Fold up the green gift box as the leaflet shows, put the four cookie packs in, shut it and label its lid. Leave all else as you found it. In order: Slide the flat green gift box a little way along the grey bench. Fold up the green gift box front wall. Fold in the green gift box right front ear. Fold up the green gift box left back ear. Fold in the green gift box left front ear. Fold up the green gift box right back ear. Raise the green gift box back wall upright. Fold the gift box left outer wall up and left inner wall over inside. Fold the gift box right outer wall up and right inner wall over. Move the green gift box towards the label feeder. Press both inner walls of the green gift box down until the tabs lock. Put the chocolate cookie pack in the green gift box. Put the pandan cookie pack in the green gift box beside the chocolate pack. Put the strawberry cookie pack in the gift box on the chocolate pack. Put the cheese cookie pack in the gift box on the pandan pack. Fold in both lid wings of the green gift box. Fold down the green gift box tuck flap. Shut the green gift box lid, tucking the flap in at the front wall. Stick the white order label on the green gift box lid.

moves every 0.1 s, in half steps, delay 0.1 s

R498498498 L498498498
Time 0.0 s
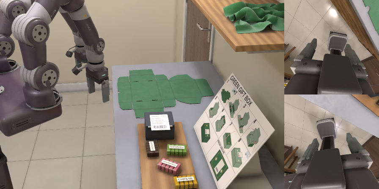C529 R449683577500600500565500424094e425565551 L419700669500600501565501424094e390585642

R498494498 L498492498
R498480498e500482500 L498478500e500482500
R498462498e500464500 L498462500e500466500
R498452500e498456498 L500452498e500456500
R498450500e498456498 L498450498e500456498
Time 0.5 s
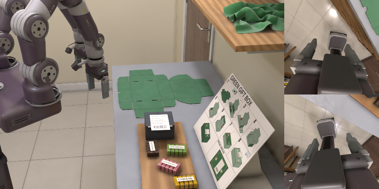C529 R449676577500600500565500424094e425558550 L419693669500600501565500424094e390578641

R500454498e500458500 L498454498e500458500
R500466498e506464506 L498466498e504466504
Re508476508 L500482498e506480504
R498496498
hold
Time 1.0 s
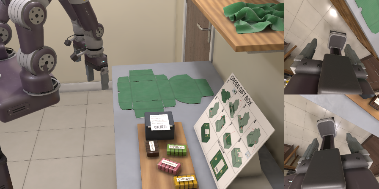C529 R449669577500600500565500424094e426550551 L419686669500600501565500424094e390570642

hold
hold
hold
B501504497
B503511490
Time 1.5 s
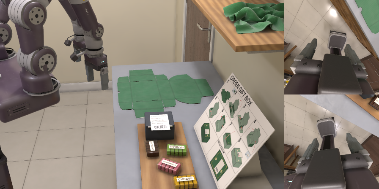C529 R449669577500600500564500424094e425550551 L419685669500600501564501424094e390570642

B505520482
R496498506 B507530474
B510539466
B512546459
L496500504 B514551455
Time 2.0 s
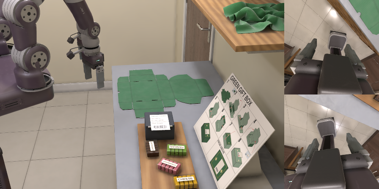C529 R444669583500600500557500418094e419550558 L423685678500600501557501418094e391571651

B516557450
B517560446
B518564443
B519566441
B519566441
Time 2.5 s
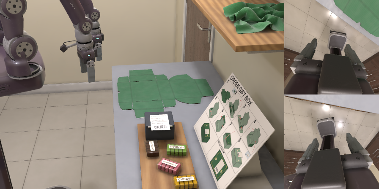C529 R435669598500600500540500408094e407550578 L434685695500600501540501408094e397571674

B518564443
B517561446
B516559448
B515553453
B513546459
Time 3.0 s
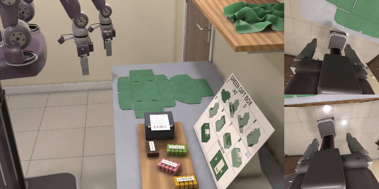C529 R430669616500600500520500402094e397550602 L448686710500600500520500402094e408571698

B510539465
B507531473
B506522481
B504513488
hold
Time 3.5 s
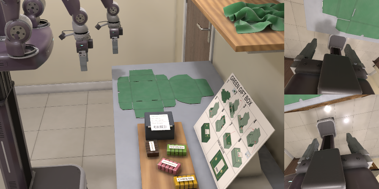C529 R428668625500600500509500400094e394550616 L457686717500600500509500400094e417570710

hold
hold
hold
hold
hold
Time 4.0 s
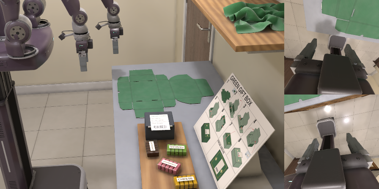C529 R428669624500600500508500400094e394550617 L457685716500600501508501400094e418570711

hold
hold
hold
R542520496500500494488 L524512501500500494488
R586544495503500488477 L550528505501500488477
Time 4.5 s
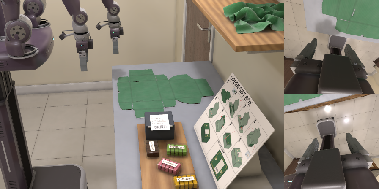C529 R429669624500600500508500400094e394550617 L458686717501600501508500400094e418570711

R605554494503500486500 L562534506501500486500
R607552494501500486488 L562534506503500486488
R603550494501500484500 L558532503503500486500
R601550492501500482488 L556530503501500484488
R603550492501500482500 L556530505501500484500
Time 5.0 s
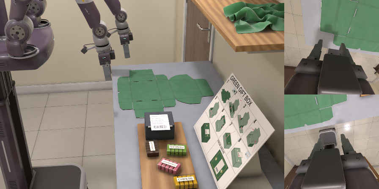C529 R458684623512599502508501400047e414564617 L475695718513599502508501400048e425581711

R603550494501500484488 L558532505501500484488
R605552494501500484500 L560534505501500486500
R607552494501500484489 L560534505501498486489
R603550494501500484500 L558532505503498484500
R603550494499500482488 L558530503503500484488
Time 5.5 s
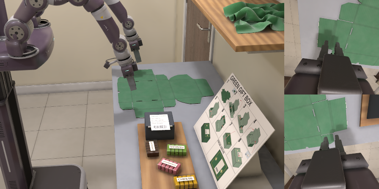C529 R489700621526597503508501400024e433587616 L493706720527596504509501400024e432597712

R601548494499500482500 L558530503501500484500
R603550494501500484488 L558532505501500484488
R603550494501498484500 L558532505501500486500
R601550494499500484500 L558534503501500486500
R580546497499500488500 L556538503501500490500
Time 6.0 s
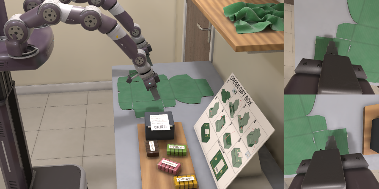C529 R514713620537593503509499400000e441608615 L507714721537593504509501400000e435610712

R556542501 L548538503
R530526502 L528526502
R510508501 L510510501
R500498500
hold
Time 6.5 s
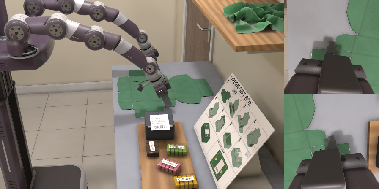C529 R526721620540592502509499400000e443630615 L516721722540592505509501400000e435629712

hold
hold
R498498500
hold
L494494500
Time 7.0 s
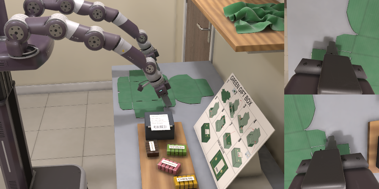C529 R526721620540591502509499400000e443630615 L516721722540592505509501400000e435629712

L492494500
L494496500
hold
hold
hold
R494512496 L500510508
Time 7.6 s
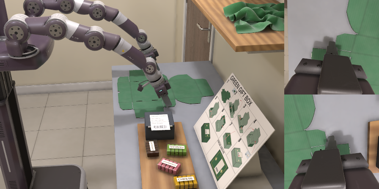C529 R526721620541591502509499400000e443630615 L516721722540592505509501400000e436628712

R492526492 L499522514
R488524493 L493522510
R482514497 L486512503
R466506498500500504500 L468504498500500502500
R446508495499500510500 L448506497500500508500
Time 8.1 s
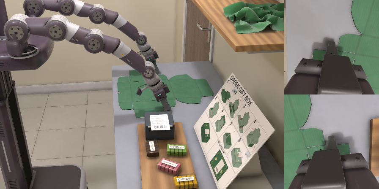C529 R523725619541591502509499400000e443631614 L514725724540592505509501400000e435630713

R436508494499500512500 L438506496499500510500
R434508494499500512500 L434506494499500512500
R438508494499500512500 L438506494499500512500
R444508495499500512500 L446504495499500510500
R460508498 L462504498500500508500
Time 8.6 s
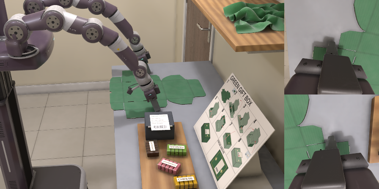C529 R510726617534594502509499400000e442621614 L501725723534594504509501400000e435620714

R478508499500500506500 L480504499
R486508499
hold
hold
R474480504498496496500 L495478476498520504510
R455456511499490490500 L497456454498538504518
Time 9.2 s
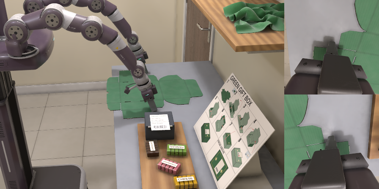C529 R507726617532595502509499400000e441616614 L498725722531595503507501400000e434616713

R453454513499488486500 L497460452498542502500
R447476511499490486500 L491482453496540502500
R449490509499492486500 L493492455496538500500
R451492509499490486500 L495494456496538500500
R463492508501492490500 L496496468496528500500
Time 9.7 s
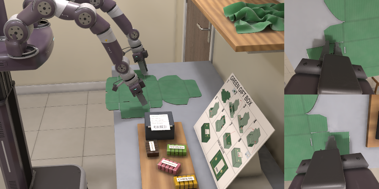C529 R494718620545589503518495402000e433604616 L497718709528595490470499405018e434612710

R482496505e404552494 L497498486
Re406562493 L496498498500502500500
R496500500e400568492 L496498500500502500512
R488498501500498498500 L496498492500508500500
R478496505498496494500 L495498484498512500500
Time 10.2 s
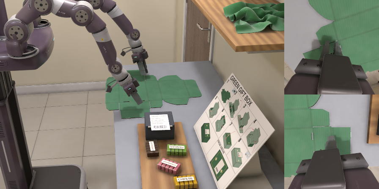C529 R491717621547588505520495402000e433603616 L497718706527595486461497408026e434612710

R474494506498496492500 L493496480498516498500
R476494503498496494500 L495496480498518498500
R476496497496498494500 L495496480498518498500
R476496501498496494500 L495498480498516500500
R475494509502494494500 L495496480498516500500
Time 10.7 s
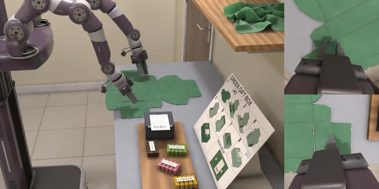C529 R484716622553585505523491403000e429601617 L496718701525595481446497416030e434613708

R475494509500496494500 L495496480498518498500
R476496505498496492500 L495496480498518498500
R457494510499490486500 L492496461496532498512
R423492522501484480500 L488494431492558496500
R404496537503476476500 L483492411488574491523
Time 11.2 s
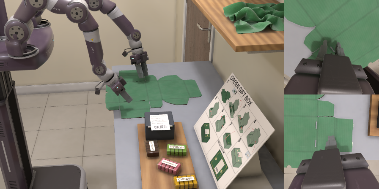C529 R477715624559581508528489404000e427600617 L496718694521594475431496427031e434614706

R403512552509468480500 L481490405485578487500
R404524565515462487500 L483506413485572487506
R406528569519460491500 L490532433487556489500
R408526569520458493500 L492544459490534493500
R406526571522456493500 L495538482496516498500
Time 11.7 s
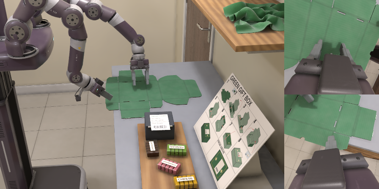C529 R449719640563568537556493417000e421613620 L492722670505589454401499488060e434630699

R432544562518466495500 L498522496
R475578545510482499500
R520578527e496576508 Le496514500
R555542513
R556496505 L494512500
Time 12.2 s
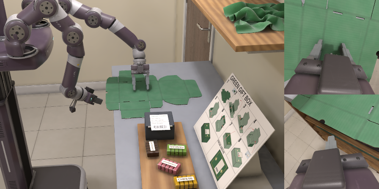C529 R440733651556561556571500429000e419629621 L492724669504588453400501492060e433633699

R532462502
R518446501498502502500
R522444503496504504500 L492512500500500502500
R530448506494506508500
R536452506489508511500
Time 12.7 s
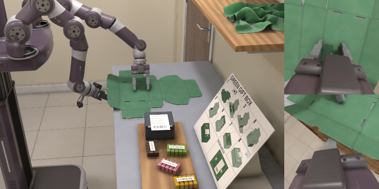C529 R449725652555564554570500428000e421619622 L493724669504588453400500491060e433634699

R542460506487512513500
R546468507485514517500
R552478507485514517500
R560486509487512515500
R560500509491510512500
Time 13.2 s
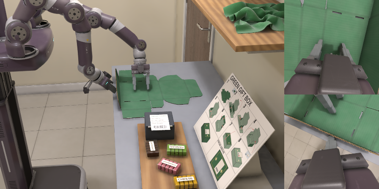C529 R460717653550577539561500421000e422603627 L493724669504588453400500491059e434634699

R558514509494506506500
R522508505500498496500
R462484498509492486500
R431476488497478480500
R445486479472460472500
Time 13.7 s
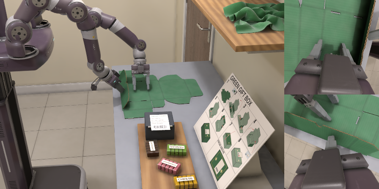C529 R465717654549579537560500420000e423603628 L493724669505588453400501491060e433633699

R466494472452446467500
R474496468444442467500
R474496468440440468500
R474496468439442472500
R475502452442450495510
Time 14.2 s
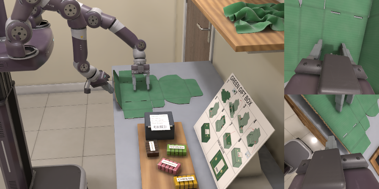C529 R455715646555578529582455466000e417600628 L493724669505588453400501491060e433634699

R476516427450470529500
R482518427464486542526
R489512455480496533500
R495508478491500522500
R499506484493500518500
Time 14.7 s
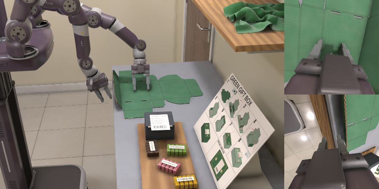C529 R449718632534594510594465507034e419594623 L493724669505588453400501491060e433633699

R499506484495500516500
R501506486495502516500
R501504486495502516500
R499504484495500516500
R499504482495500516500
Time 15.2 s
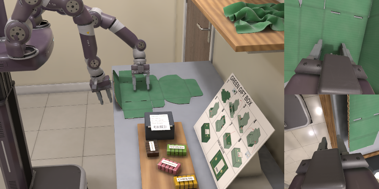C529 R449719628519598506598481508034e423595622 L493724669505588453400501491060e433633699

R499506484495500516500
R501506486495500516500
R503504486495500514500
R505504486495500514540
R514502497498500508540
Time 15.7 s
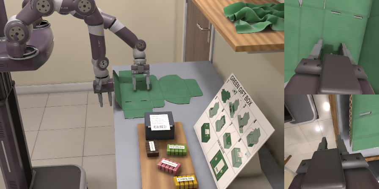C529 R449721623504600501600496509034e436594621 L493724669505588453400501491060e433633699

R524500507500500502540
R529498514502500500528
R531498514
R539496516
R553496527
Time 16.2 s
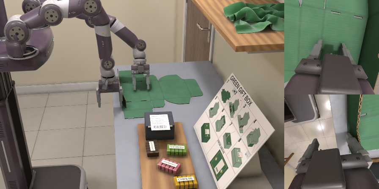C529 R456722625500600500600500509093e441596623 L493724669505588453400501491060e433633699

R552496543
R531498560
R508498571
R498498576
R498500564500500500469
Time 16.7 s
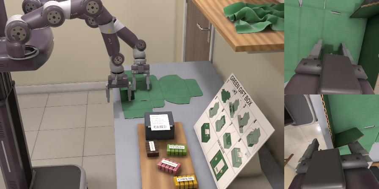C529 R464722637500600500600500509094e440598631 L493724669505588453400501491060e433633699

R502500534
R503500510502500500460
R506500500502500500468
R508502498500500500490
R508502498500500500490
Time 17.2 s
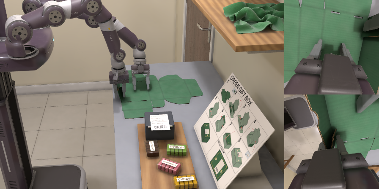C529 R465722646500600500600500509031e439600637 L493724669505588453400501491060e433633699

R506500498500500500490
R502500500500500500490
R500500500500500500490
R498498500500500500493 L500498498500500500500
R498498500500500500493
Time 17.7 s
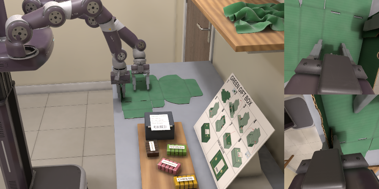C529 R467722646500600500600500509014e439601637 L493724669505588453400501491060e433633699

R498498498500500500493
hold
hold
L493466522498482506490
R494498500 L489436547495460512470
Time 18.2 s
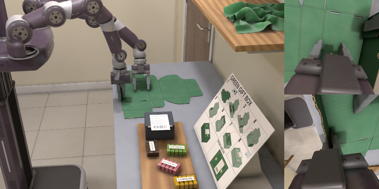C529 R467722646500600500600500509013e439600637 L493722671506588453401499486056e434629700

R474498500 L488438575491438522500
R450498497 L482458595484420529480
R440500497500500502500 L482468605482414531500
R440500497 L482472607480412531497
R440500497 L484490607476414535500
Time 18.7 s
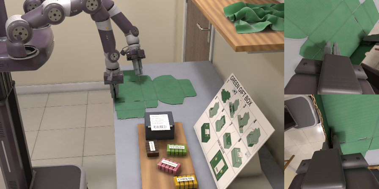C529 R455722646500600500600500508013e437596639 L489710696521584450438471427004e430610716

R444500495 L486508605472418536495
R464500496 L488518601468420536500
L489518592470428532500
L493510558481456521500
L495502524493482510500
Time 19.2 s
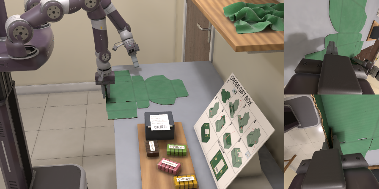C529 R448722645500600500600500508013e436595640 L485714720532578446505441419000e426615734

L498498502500496502500
hold
hold
hold
hold
hold
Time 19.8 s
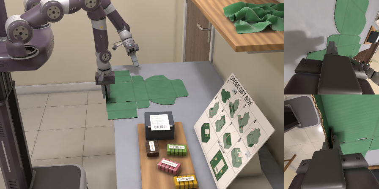C529 R448722645500600500600500509013e436595640 L485714721532578446507441419000e426615734

hold
R496498498 L500498496
hold
L498498498
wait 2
R498482498506500502500 L492536502500496500500
R498466498510500503500 L486570505500494500500
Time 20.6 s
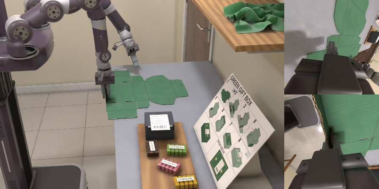C529 R447722645500600500600500509013e436595640 L486714721532578446507441419000e426615734

R500460500512500501500 L488552503
R498462498512500501500 L494518498
R496474498508500500500 L499502476
L503498450
R498512498498500500500 L503490454
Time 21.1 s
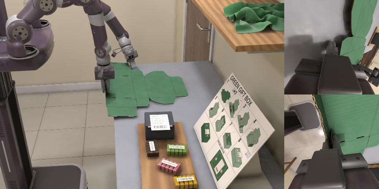C529 R448713645499600508600500508013e432588634 L484724720534578447509441420000e426623733

R500528498492500502500 L502484470
R500534500488500499500 L499482476
R500534502488498497500 L499478476
R498524502 L500470464
R496514500 L501468450
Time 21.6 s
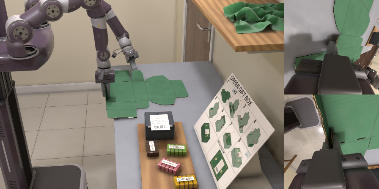C529 R448720645499600501600501509013e436593639 L485720711534578447509441419000e427618728

L502478438
L504492432
L504512434
R498500498 L505528442
L503536456
